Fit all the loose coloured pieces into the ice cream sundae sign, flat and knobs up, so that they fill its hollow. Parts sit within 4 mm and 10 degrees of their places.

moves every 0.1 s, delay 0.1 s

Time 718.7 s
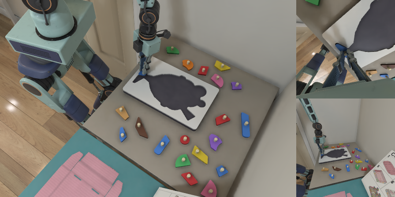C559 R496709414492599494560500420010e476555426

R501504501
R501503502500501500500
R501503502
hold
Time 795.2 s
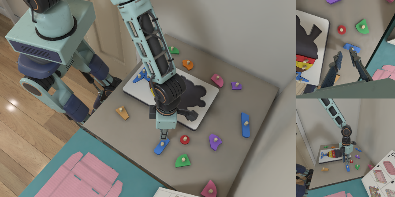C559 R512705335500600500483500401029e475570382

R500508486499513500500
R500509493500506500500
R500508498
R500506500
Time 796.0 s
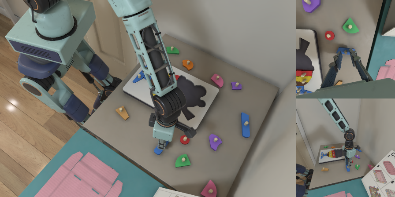C559 R512710332500600499474499403029e477574380

R500503500
R499507499499500499500
R499510499
R499511500500500500494
R500509500
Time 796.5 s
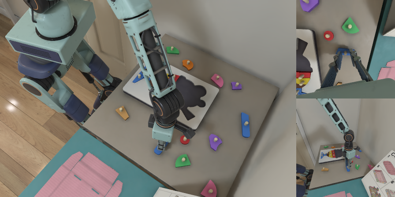C559 R512713332501600498474499403029e478576378

R500505500
R500503499
hold
hold
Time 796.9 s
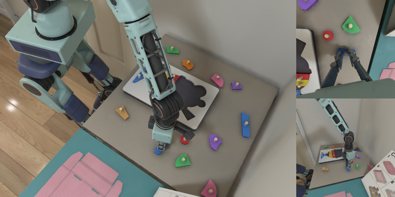C559 R512714332501600499474499403024e478577378

R500503499499500500490
R500503499499500500490
R500503499499500500490
R500503499500500500483
hold
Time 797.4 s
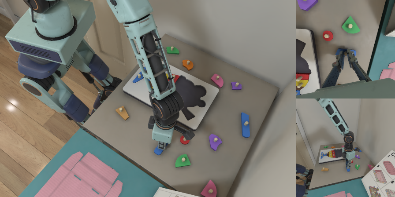C559 R512714332501600499475499403013e478577378

hold
hold
hold
hold
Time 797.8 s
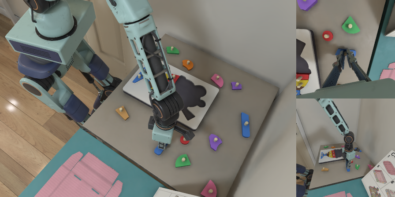C559 R512714332501600499475499403010e478577378

hold
R500494500
R500485500
R500474501500499500500
R500469504500496500500
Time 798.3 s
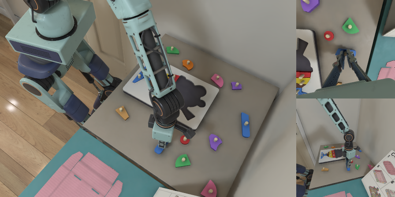C559 R512707332501600499476499403010e477573380

R503474509500488500500
R505485515500480501500
R507494522500471501500e493491504
R508498527500464500500
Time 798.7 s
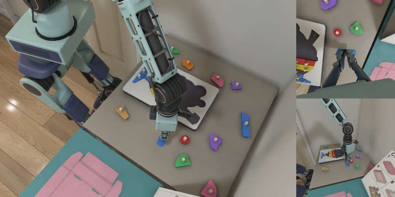C559 R515701340501600498511498401010e473566384

R508499530501460500500
R510499531501459500500
R510500531501458500500
R509501531501458500500
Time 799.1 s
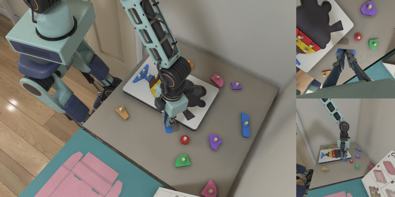C559 R518700352501600499562499421010e471563385

R509500531501458500500
R509500532500457500500e498497501
R509500532500457500500e498498501
R509500532501457500500e500499501
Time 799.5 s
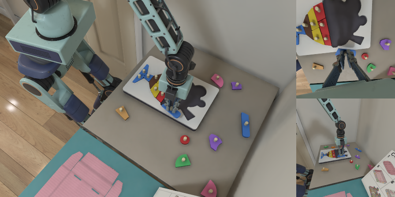C559 R523700365501600500597499474010e471562387

R509500532501458500500e501500501
R509501532500458500500e502501501
R509501532500457500500e503502501
R510500532501457500500e503503501
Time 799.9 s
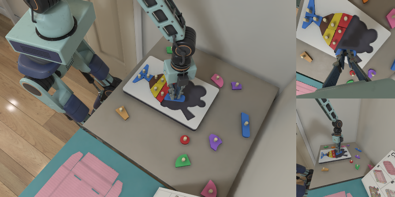C559 R528700381501600500589499546010e472562388

R510500532501457500500e504503500
R509500531500458500500e504504500
R509500529500461500500e505505500
R508501527501464500500e506506500
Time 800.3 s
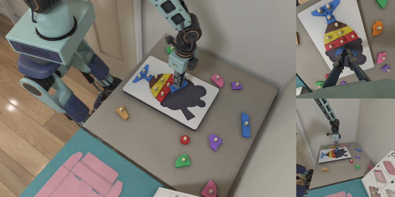C559 R531701393500600500552500586010e474564388

R506504521501471500500e506506499
R505508516500479499500e507508499
R503510509500489499500
R501511504500495500500
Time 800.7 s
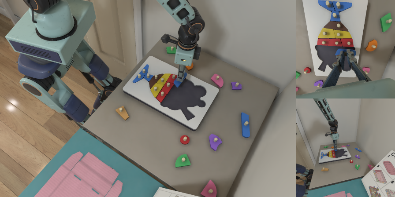C559 R533704400501600501521499598010e477567388

R500510500
R500508500
R500505500
R500503500
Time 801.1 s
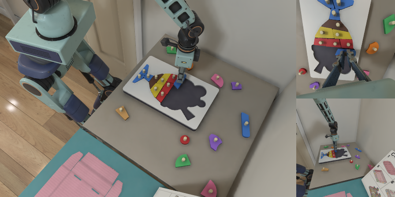C559 R534707400500600500520499598010e479569388

hold
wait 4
R499501499
R499502499
R499503499
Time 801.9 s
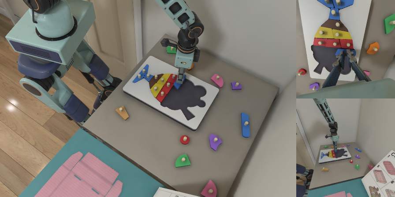C559 R533708400500600500520499598010e479569388

R500504500500499500500
R500505500
R500505501500500500500
R500504501500501500500
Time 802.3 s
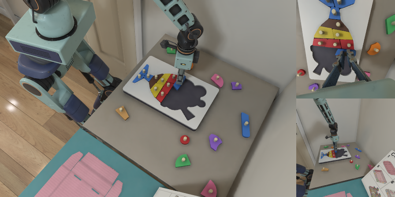C559 R533710400500600501520499598010e480571388

R500502501
R500501501
hold
hold
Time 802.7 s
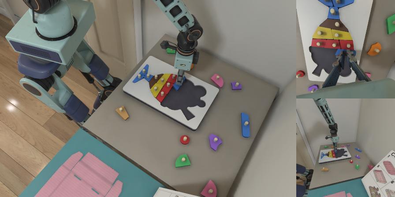C559 R533710400500600500520499598010e480571388

R500500500500500500510
R500500500500500500509
hold
hold
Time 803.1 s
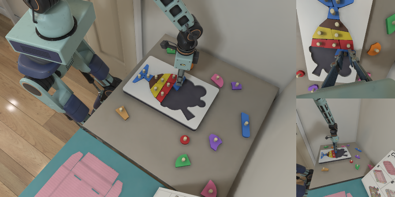C559 R533710401501600500520499598020e480571388

R500500500
R500494500
R501488499500500500509
R505485496500501499500
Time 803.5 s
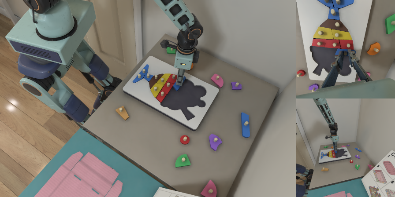C559 R534707400501600500520500598024e479569388

R511486491
R521492483500502498500
R532498476499503496500
R540501469499503495500
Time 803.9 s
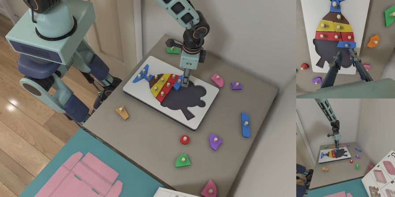C559 R544704392505600499524499597029e479571386

R546500464498504494500e510523487
R550500461498504493500
R550500462498504493500
R549500462498504493500
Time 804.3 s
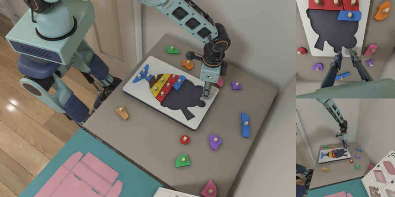C559 R563704377512599497529499596029e483582380

R549500463497504493500
R549500463497504493500
R548501464497504494500
R542502469497504494500
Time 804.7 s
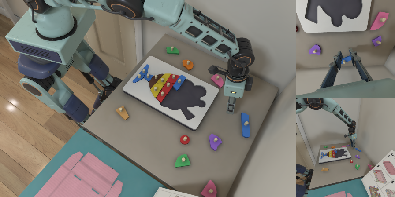C559 R583704360520598493535500594029e491599380

R534504476498503495500
R522506485498501496500
R512509492
R506509497
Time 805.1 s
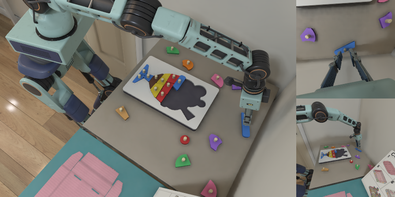C559 R593707352524597491537500593029e495613382

R502508499
R501505500
R500503500500501499500
hold
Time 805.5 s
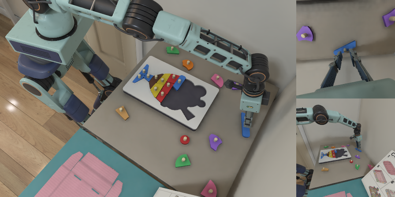C559 R593709352525596490538500593029e496615383

hold
R500500500
hold
R500501500
R500503499
R500507499
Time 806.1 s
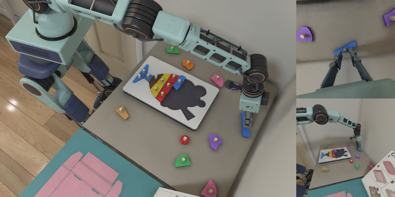C559 R593709352525596490538500593029e496615382

R500510499499500501500
R500511500499500501495
R501509500
R501505500
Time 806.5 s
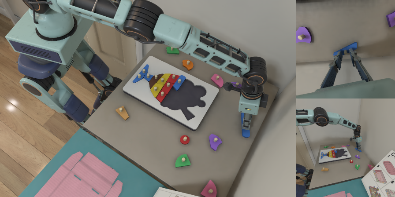C559 R593713352524597489538501593026e496619384

hold
R500504500
R500504500500500500490
R500504500500500500490
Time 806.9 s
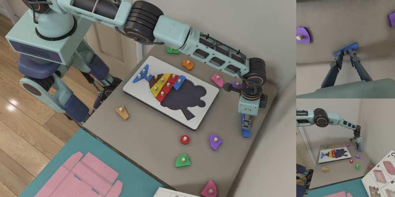C559 R593713352524596490538500593023e497619384

R499503498500500500480
R500503499
hold
hold
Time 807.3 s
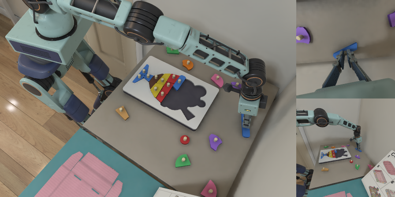C559 R593714352524596490538500593011e496619383

hold
hold
hold
hold
R500495500
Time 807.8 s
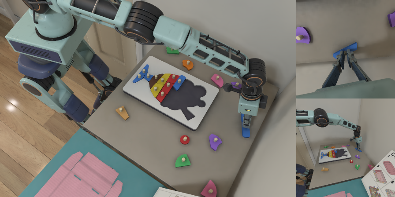C559 R593714352525596490538500593010e496619383

R499486500
R498474501
R494469502500501500500
R485474506500503501500e488462491
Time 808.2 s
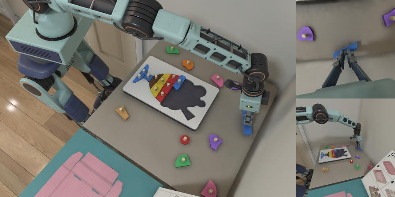C559 R592705352525596489538500592010e495609382

R474483511500504501500
R462492516500506500500
R451497520501508500500
R444500523501509501500
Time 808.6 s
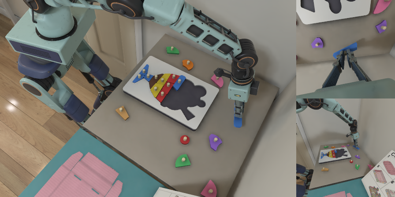C559 R577700359525596487546500589010e486587380

R441501524501510502500
R441501525501510502500
R442501525501510502500
R442501524501510502500
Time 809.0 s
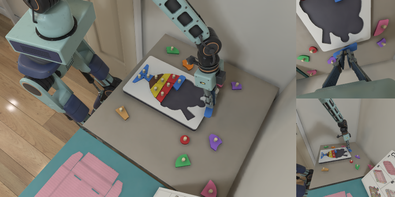C559 R549700371522596484560499580010e478567389

R443501524500509502500e487472528
R446501523500509501500
R451502521500508501500
R461505517500506501500
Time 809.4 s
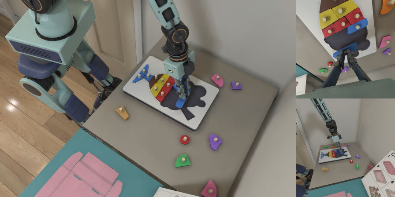C559 R529700380520596482569499572010e473556403

R473508512500505501500
R485511506
R494511502
R499510501
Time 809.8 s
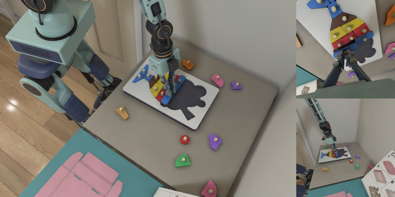C559 R521704383519596481572499569010e475556411

R500508501
R500505500
R500503500
hold
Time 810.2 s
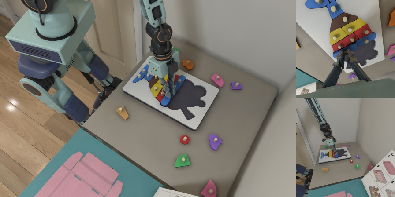C559 R521707383519596481572499569010e478558412

hold
R500500500
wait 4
R500501500
R500502499500501500500
R500503499
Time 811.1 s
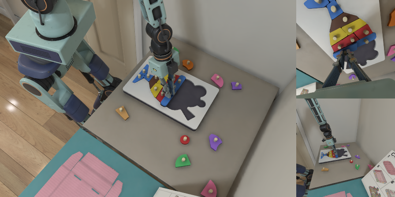C559 R521707383519596481572500569010e478558412

R500504500
R500504500
R500504500
R499504501
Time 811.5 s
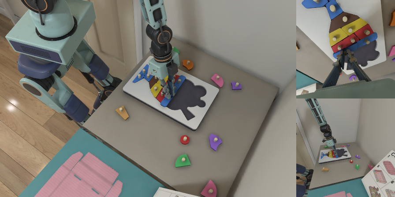C559 R521709383519596481573500569010e480560413

R499504501
hold
hold
R500501500500500500510
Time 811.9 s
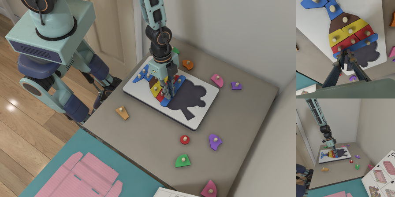C559 R521710383519596481573499569010e480560413

R500501500500500500508
hold
hold
R499500500
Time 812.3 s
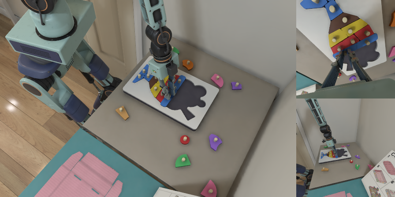C559 R521710384519596481573499569018e480560413

R499495500
R501489500500500501511
R507487502501501501500
R514489505501503501500
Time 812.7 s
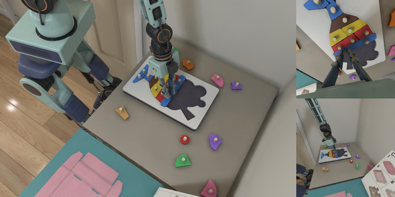C559 R522706384518597482573499568027e477558410

R524495511502505502500
R535499517504507503500
R544501520505510504500
R552500523506512504500e520526486
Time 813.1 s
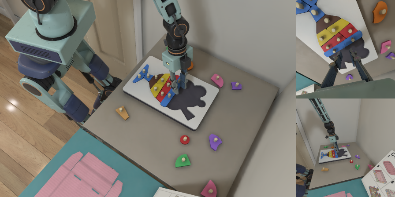C559 R536705390512598485580500560029e480562405

R554500525507512504500
R554500524507512503500
R553501524507512503500
R550501523506511502500
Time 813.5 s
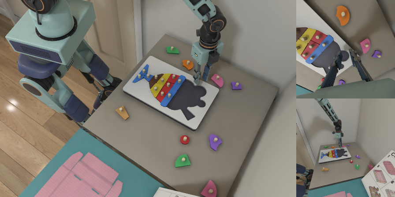C559 R560705400503600494590500543029e491577403

R543502519505509501500
R532503514504507500500
R520506508503504499500
R511508504501502499500
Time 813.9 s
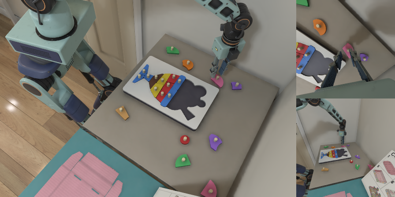C559 R574707407500600500594500533029e498591405

R505508502
R502507500
R500505499
R500503499
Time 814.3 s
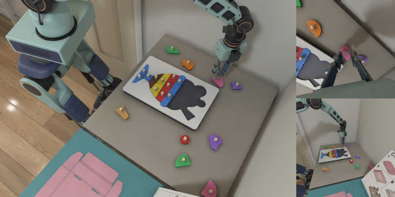C559 R575709407501600500595499533029e500594406

hold
hold
hold
R499503500
R499507499
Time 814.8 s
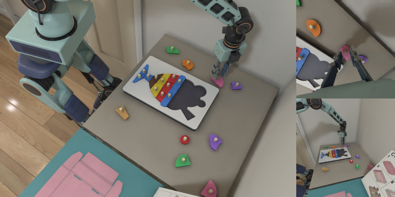C559 R575710407501600500595499533029e500594406

R500511499
R501511499500500499494
R500508500
R499504499500500500500
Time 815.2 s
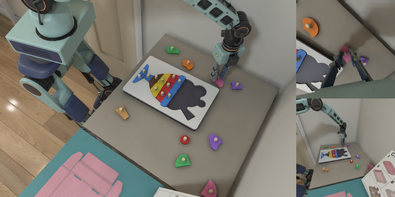C559 R575714407501600500595499533023e500596406

R500503500
hold
hold
R500503500500500500476
hold
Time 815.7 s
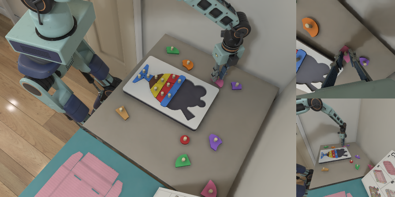C559 R575714407501600500595499533022e500597406

hold
hold
hold
hold
